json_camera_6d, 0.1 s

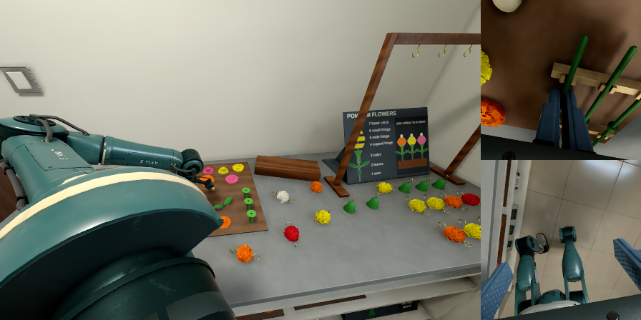R 380 106 61, 0 84 54, 58 44 -69, 110. L -228 172 609, -41 80 44, 13 53 -84, 4. Base. Head 55 32. Camera 497, 0 -84 -54
{"right": {"position": [0.380, 0.106, 0.061], "rotation": [0.816, -0.310, 0.488, 0.578, 0.437, -0.689], "gripper": 0.110}, "left": {"position": [-0.228, 0.172, 0.609], "rotation": [0.903, 0.286, 0.321, 0.129, 0.532, -0.837], "gripper": 0.004}, "base": [0.000, 0.000, 0.000], "head": [0.955, 0.565]}

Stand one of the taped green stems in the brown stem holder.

{"right": {"position": [0.380, 0.107, 0.061], "rotation": [0.816, -0.309, 0.488, 0.578, 0.437, -0.689], "gripper": 0.110}, "left": {"position": [-0.227, 0.168, 0.607], "rotation": [0.903, 0.286, 0.321, 0.129, 0.532, -0.837], "gripper": 0.002}, "base": [0.000, 0.000, 0.000], "head": [0.954, 0.565]}
